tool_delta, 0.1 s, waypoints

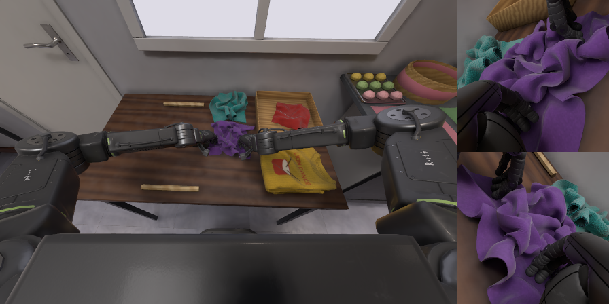R 69 563 360, -1 100 0, -41 -1 91, 43, tips 12 10 105, 18 65 106, 4 66 105, -11 65 103, -23 67 92. L -80 564 378, 0 100 1, -54 0 -84, 44, tips 12 -11 104, 17 -69 106, 3 -67 105, -11 -67 102, -22 -67 93. Base. Head 0 58. Camera 1336, 0 85 53, 100 0 0

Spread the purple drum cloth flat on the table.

R500499504501499501477t501514500i500490500m500489500r500491500l500491500 L500501505499500499475t501487500i500512500m500511500r500510500l499508498 E500500
